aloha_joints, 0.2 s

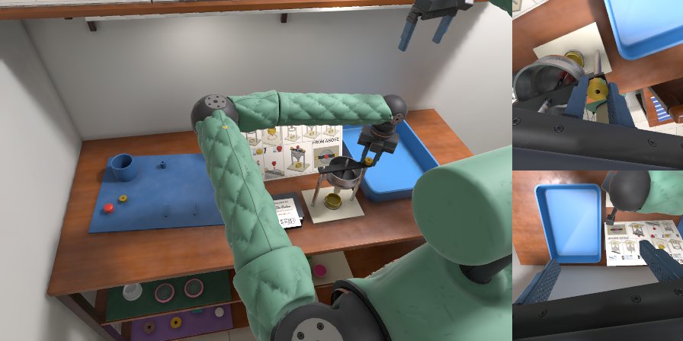R joints 129 65 -93 113 -61 113 -126, 583 -378 599, 0 0 -100, 0 100 0, 110. L joints 95 0 -94 106 93 -85 -121, 520 -293 233, 0 0 -100, -72 -69 0, 26. Torso joints 713. Base. Camera 16 380 1004, 59 -30 -75, -41 -91 4
[1.658, -0.008, -1.635, 1.843, 1.629, -1.487, -2.106, 0.24, 2.248, 1.135, -1.618, 1.975, -1.068, 1.965, -2.207, 1.00, 0.713, 0.000, 0.000, 0.000]

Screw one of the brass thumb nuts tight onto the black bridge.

[1.645, -0.005, -1.625, 1.842, 1.623, -1.493, -2.595, 0.00, 2.248, 1.135, -1.618, 1.975, -1.068, 1.965, -2.207, 1.00, 0.713, 0.000, 0.000, 0.000]
